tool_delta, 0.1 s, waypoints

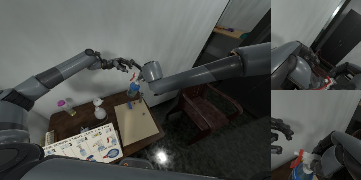R 28 382 441, -42 87 26, 54 1 84, 11, tips 15 34 123, 25 61 125, 6 63 125, -13 55 122. L -46 345 489, 86 34 -39, -41 -1 -91, 34, tips 17 -21 123, 26 -72 124, 6 -72 125, -13 -40 66. Base. Head 6 49. Camera 804, 0 75 66, 100 0 0

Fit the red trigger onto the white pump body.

R502509494495500509490t506529487i499482493m500489496r500497498 L501500504501500500499t500500500i500500500m500500500r500500499 B500500500 E505497
